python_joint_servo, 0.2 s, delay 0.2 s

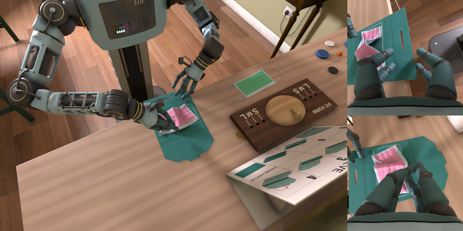R joints 54 44 -63 110 79 -55 72, 481 -15 60, 21 68 -71, 96 -30 0, 0, tips 19 17 125, 19 29 141, -19 10 140, -19 -10 140. L joints -11 37 -7 137 70 -79 16, 335 100 18, 12 -71 -70, -91 20 -36, 44, tips 19 30 131, 19 -30 131, -19 -30 131, -19 30 131. Torso joints 608. Base. Camera 823 -161 716, -47 23 -85, 43 90 0
right.servo_j([0.949, 0.763, -1.097, 1.917, 1.382, -0.969, 1.263])
right.gripper.move(0.000)
right.move_thumb(0.019, 0.017, 0.125)
right.move_index(0.019, 0.029, 0.141)
right.move_middle(-0.019, 0.010, 0.140)
right.move_ring(-0.019, -0.010, 0.140)
left.servo_j([-0.195, 0.653, -0.119, 2.385, 1.229, -1.386, 0.281])
left.gripper.move(0.044)
left.move_thumb(0.019, 0.030, 0.131)
left.move_index(0.019, -0.030, 0.131)
left.move_middle(-0.019, -0.030, 0.131)
left.move_ring(-0.019, 0.030, 0.131)
torso.move(0.608)
base.move(0.000, 0.000, 0.000)

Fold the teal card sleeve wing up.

right.servo_j([0.898, 0.732, -1.122, 1.834, 1.411, -0.932, 1.118])
right.move_thumb(0.019, 0.028, 0.117)
right.move_index(0.019, 0.020, 0.140)
right.move_middle(-0.019, 0.011, 0.140)
right.move_ring(-0.019, -0.010, 0.139)
left.servo_j([-0.183, 0.636, -0.130, 2.369, 1.199, -1.345, 0.257])
left.move_thumb(0.019, 0.030, 0.132)
left.move_middle(-0.019, -0.031, 0.132)
left.move_ring(-0.019, 0.030, 0.132)
